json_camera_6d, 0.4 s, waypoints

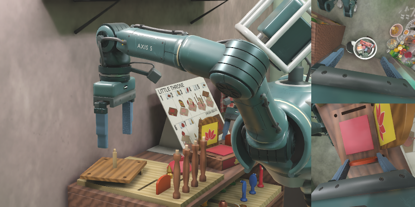R 310 141 2067, -26 96 -8, -72 -14 68, 79. L -86 68 1117, 0 98 20, -36 19 -91, 110. Base. Camera 1403, 0 -98 -20
{"right": {"position": [0.310, 0.141, 2.067], "rotation": [-0.643, -0.236, -0.728, -0.720, -0.138, 0.680], "gripper": 0.079}, "left": {"position": [-0.086, 0.068, 1.117], "rotation": [0.931, 0.078, -0.357, -0.365, 0.186, -0.912], "gripper": 0.110}, "base": [0.000, 0.000, 0.000]}

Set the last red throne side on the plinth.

{"right": {"position": [0.310, 0.141, 2.067], "rotation": [-0.641, -0.240, -0.729, -0.720, -0.141, 0.679], "gripper": 0.096}, "left": {"position": [-0.086, 0.067, 1.118], "rotation": [0.931, 0.078, -0.357, -0.365, 0.185, -0.912], "gripper": 0.110}, "base": [0.000, -0.001, -0.001]}
